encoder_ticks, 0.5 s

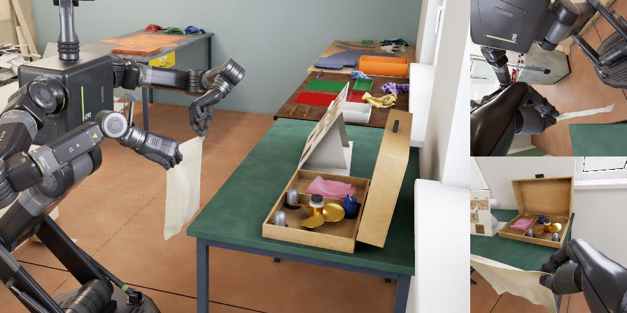R joints 36 67 -27 133 70 -56 70, 408 -163 1019, 1 67 -74, 100 0 0, 0, tips 15 37 126, 25 47 125, 8 48 126, -10 43 56, -22 42 51. L joints 76 41 -60 98 122 -89 -107, 411 84 1020, 22 -48 -85, 91 42 0, 0, tips 15 -43 125, 26 -49 125, 8 -50 126, -10 -43 56, -22 -42 51. Torso joints 283. Base. Camera 930 -1431 1556, -24 90 -36, 96 27 2
2461,2811,1739,3560,2843,1408,2841,0,15,37,126,25,47,125,8,48,126,-10,43,56,-22,42,51,2909,2509,1365,3159,3438,1039,833,0,15,-43,125,26,-49,125,8,-50,126,-10,-43,56,-22,-42,51,283,0,0,2048

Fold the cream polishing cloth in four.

2450,2813,1738,3561,2836,1418,2840,0,17,59,118,21,39,122,5,39,121,-11,43,56,-21,42,51,2903,2510,1364,3158,3433,1041,828,0,17,-63,117,21,-39,121,5,-40,120,-10,-43,56,-21,-41,51,283,0,0,2048
